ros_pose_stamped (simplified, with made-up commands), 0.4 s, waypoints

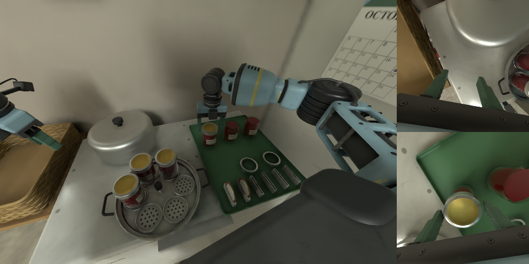R 572 -269 103, 0 0 -100, -33 -94 0, 81. L 605 255 203, 13 -11 -99, -67 -74 -1, 58. Base. Camera 177 -34 496, 67 -30 -68, -41 -91 0
right_pose: {position: {x: 0.5724, y: -0.2686, z: 0.1028}, orientation: {x: -0.986, y: 0.168, z: -0.002, w: 0.001}}
right_gripper: {position: 0.0809}
left_pose: {position: {x: 0.6054, y: 0.2548, z: 0.2033}, orientation: {x: 0.929, y: -0.360, z: 0.082, w: 0.026}}
left_gripper: {position: 0.0580}
base: {forward: 0.0000, left: 0.0000, turn_left: 0.000}

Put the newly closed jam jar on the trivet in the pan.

right_pose: {position: {x: 0.5723, y: -0.2682, z: 0.1030}, orientation: {x: -0.998, y: 0.060, z: -0.002, w: 0.000}}
right_gripper: {position: 0.0409}
left_pose: {position: {x: 0.6055, y: 0.2550, z: 0.2032}, orientation: {x: 0.929, y: -0.360, z: 0.082, w: 0.026}}
base: {forward: 0.0001, left: 0.0001, turn_left: 0.000}
